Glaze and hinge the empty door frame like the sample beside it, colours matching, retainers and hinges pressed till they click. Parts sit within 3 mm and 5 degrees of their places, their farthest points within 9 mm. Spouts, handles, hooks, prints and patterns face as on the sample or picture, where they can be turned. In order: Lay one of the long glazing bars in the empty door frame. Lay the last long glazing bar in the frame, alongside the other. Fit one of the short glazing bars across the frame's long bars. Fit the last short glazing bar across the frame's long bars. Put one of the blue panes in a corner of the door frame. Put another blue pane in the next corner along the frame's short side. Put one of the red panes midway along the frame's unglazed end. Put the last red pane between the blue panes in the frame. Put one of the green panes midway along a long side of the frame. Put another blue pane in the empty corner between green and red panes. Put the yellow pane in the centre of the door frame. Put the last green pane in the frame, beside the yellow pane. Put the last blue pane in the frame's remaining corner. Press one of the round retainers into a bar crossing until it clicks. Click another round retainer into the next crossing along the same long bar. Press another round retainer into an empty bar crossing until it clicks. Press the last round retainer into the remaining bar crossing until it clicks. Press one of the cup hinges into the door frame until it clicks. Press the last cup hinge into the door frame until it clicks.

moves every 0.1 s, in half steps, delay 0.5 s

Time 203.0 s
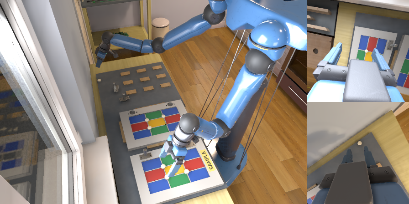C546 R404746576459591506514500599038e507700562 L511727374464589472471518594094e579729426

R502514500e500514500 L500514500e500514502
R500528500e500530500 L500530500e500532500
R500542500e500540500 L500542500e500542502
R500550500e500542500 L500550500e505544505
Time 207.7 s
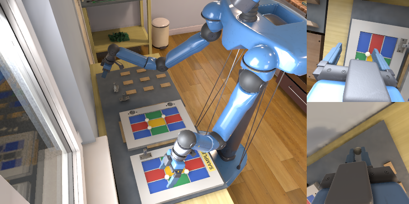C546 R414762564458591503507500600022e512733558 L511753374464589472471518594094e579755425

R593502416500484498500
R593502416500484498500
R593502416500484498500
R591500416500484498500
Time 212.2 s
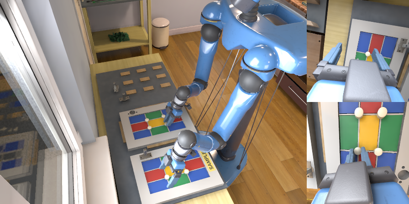C546 R517778472462591481455500589022e575763544 L511753374464589472471518594094e579755425

R497480505
R488462513500500500504
R462458534500504498500
R434462558499506494500
R417474574499506494500
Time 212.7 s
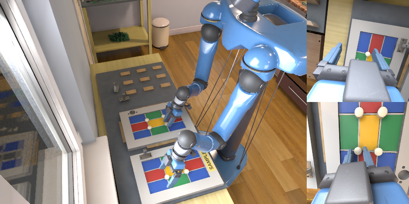C546 R517778472462591481455500589032e575763544 L511753374464589472471518594094e579755425

R412484579497508496500
R410488581496510499500
R410488581496512501500
R410490581498514500500
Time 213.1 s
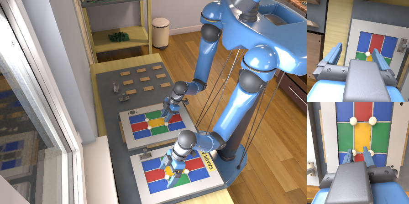C546 R511771477463591481456501590036e573762542 L511753374463589472471517594094e579755425

R410490581500514500500
R409490584502514498500
R409490584504514497500
R411490583505514495500
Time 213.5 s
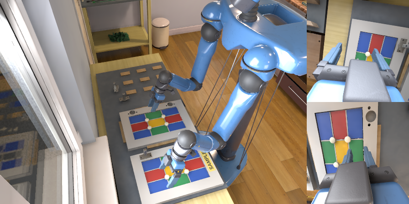C546 R492767495465591480462505592036e566762542 L511753374464589472471518594094e579755425

R411488583507514493500
R413488583508514490500
R413490583508514490500
R413490583508514488500
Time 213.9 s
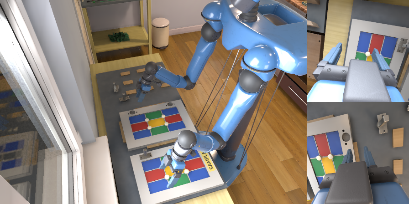C546 R474765511464592483471506595036e555759543 L511753374463589472471517594094e579755425

R414490580507512486500
R423496575508508478500
R437502564506506470500
R461510540504506471500
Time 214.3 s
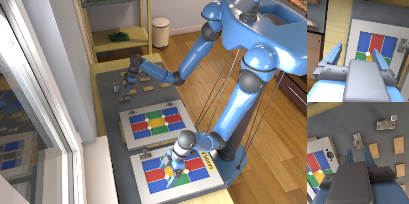C546 R452762531469595492482503598036e538753545 L511753374463589472471518594094e579755425

R482516520504502477500
R495514507501500485500
R502506500500500492500
hold
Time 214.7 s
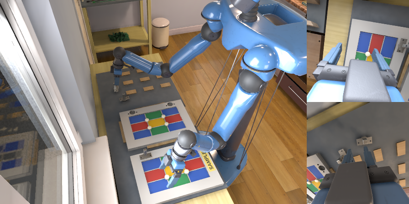C546 R436761547480598498489500599036e519740550 L511753374463589472471518594094e579755426

hold
hold
R500520500
R502540500
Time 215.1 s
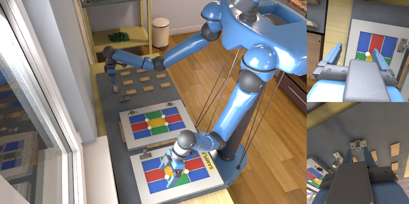C546 R430764553499600500491500600036e508728553 L511753374464589472471518594094e579755426

R502558502
R502564502
R502550500
R500530500
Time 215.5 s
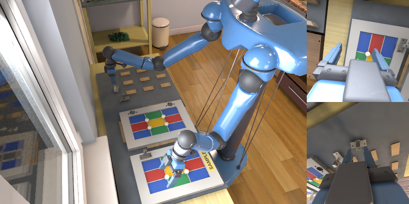C546 R430765553500600500491500600036e508727553 L511753374464589472471518594094e579755426

R500512500
hold
hold
R500498500500500500464
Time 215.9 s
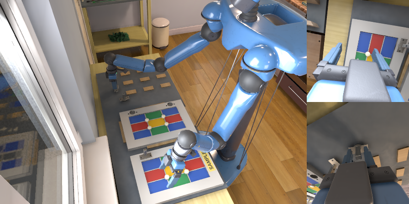C546 R431777553500600500491500600036e510730553 L511753374464589472471518594094e579755425

hold
hold
hold
hold
hold
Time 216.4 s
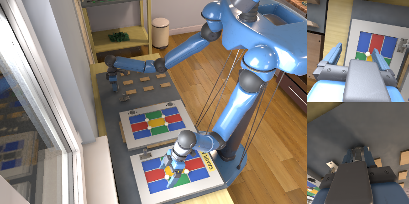C546 R431780553500600500491500600036e510731553 L511753374464589472471518594094e579755426

hold
hold
hold
hold
R500494500 L500494500
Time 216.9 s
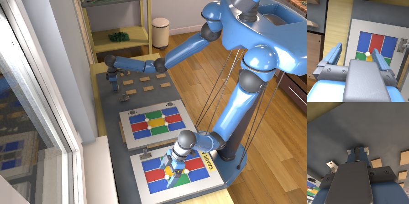C546 R431780553500600500491500600015e510731553 L511753374464589472471518594094e579755426

R500482500e500482500 L500482500e500482502
R500464500e500464500 L500464500e502464502
R502452500e500456500 L502454500e500456502
R502450500e500458500 L502452502e498458500
R502454500e500458500 L502456500e500460500
R500468500e500462500 L500468500e505464505
hold
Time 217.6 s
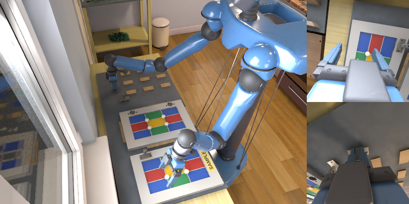C546 R431777553500600500491500600015e510730553 L511750374464589472471518594094e578754425

hold
hold
hold
R500496500
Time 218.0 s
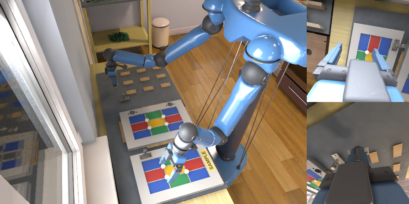C546 R431768553500600500491500600015e510720553 L511741374463589472471518594094e578744425

R502494500
R504480497
R508466488500504500500
R521462461499518506500
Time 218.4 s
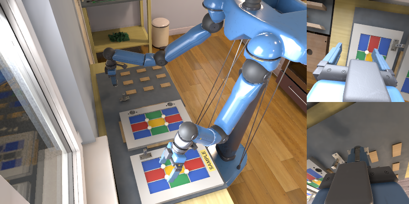C546 R431767553500600500491500600015e510718553 L511740374464589472471518594094e579742426

R537470431498534511500
R549484411495548513500
R552494404493560514500
R554500403489566508500
